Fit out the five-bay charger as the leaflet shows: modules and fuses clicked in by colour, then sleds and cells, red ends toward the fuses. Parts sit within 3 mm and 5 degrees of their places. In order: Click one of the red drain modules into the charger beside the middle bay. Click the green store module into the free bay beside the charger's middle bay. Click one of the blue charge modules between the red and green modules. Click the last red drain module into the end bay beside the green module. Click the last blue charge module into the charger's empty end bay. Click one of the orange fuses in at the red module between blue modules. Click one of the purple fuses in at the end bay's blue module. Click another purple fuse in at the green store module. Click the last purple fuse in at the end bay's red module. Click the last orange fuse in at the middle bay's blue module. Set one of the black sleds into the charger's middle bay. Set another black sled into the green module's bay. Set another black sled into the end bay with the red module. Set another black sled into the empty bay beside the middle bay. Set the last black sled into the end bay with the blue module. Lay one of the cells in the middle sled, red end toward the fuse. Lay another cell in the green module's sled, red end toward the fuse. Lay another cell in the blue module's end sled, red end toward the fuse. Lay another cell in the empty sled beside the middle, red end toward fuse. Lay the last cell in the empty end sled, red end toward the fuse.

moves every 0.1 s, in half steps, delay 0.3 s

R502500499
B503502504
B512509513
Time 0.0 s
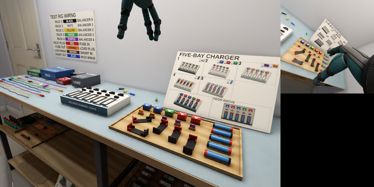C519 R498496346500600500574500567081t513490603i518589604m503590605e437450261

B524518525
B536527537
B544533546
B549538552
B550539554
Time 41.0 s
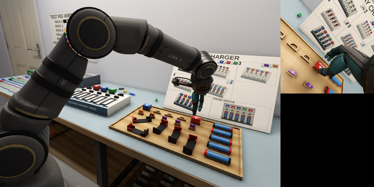C519 R556563386500600500552500586038t513514604i518565605m503565606e476497333

hold
R500508500
R500516500
R500526500
R500528500
R500524500
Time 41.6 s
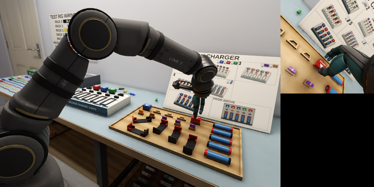C519 R557564386500600500552500585038t513514604i518565605m503565606e476497333

R500518500
hold
hold
hold
hold
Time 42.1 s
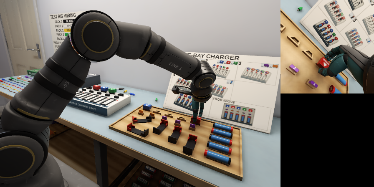C519 R557569386500600500552500585038t513514604i518565605m503565606e477498333

Rt500502500i500497500m500496499
Rt500508500i500492500m500491499
Rt500512500i500488500m500488500
Rt500511500i500489500m500490500
Rt500504499i500497499m500499499
Rt501511497i499495498m500499498
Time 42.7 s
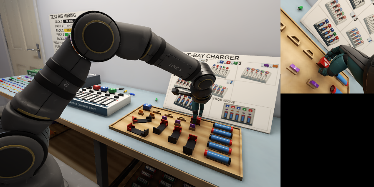C519 R557569386500600500552500585029t513518604i518560605m503560605e477498333

Rt502519493i499491496m501497497
Ri499489496m501495498
R500496500t502518494i499487496m500492498
R501478502m500492498
R497454504
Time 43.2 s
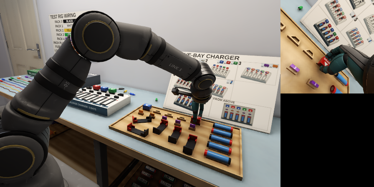C519 R557569386500600500552500585021t513523604i518557605m503557604e477498333

R477426516
R450410531500498500500
R421414552
R396428566
R381450575501496502500
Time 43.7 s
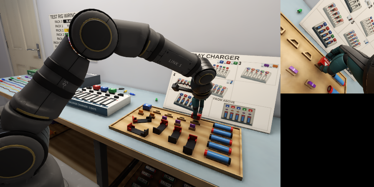C519 R555562387500600500552500585021t514523604i517556605m503556605e473496333

R375466581
R369480583t500518494m500494498
R369488583500496500500
R367494584
R367498584500496500500
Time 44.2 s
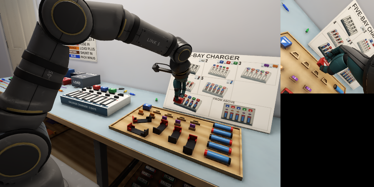C519 R535551400500600500551500586021t514523604i517556605m503556605e460489332

R367500584
R367500584500496500500
R367498584
R367500584501496502500
R367506584501496502500
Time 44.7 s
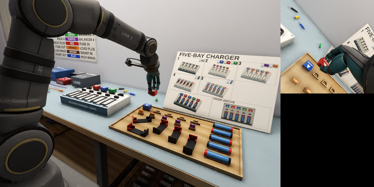C519 R510550416500600500549500587021t513523604i517556605m503556605e452487332

R375514581
R397530568
R426542549500498500500
R458538527
R479526512
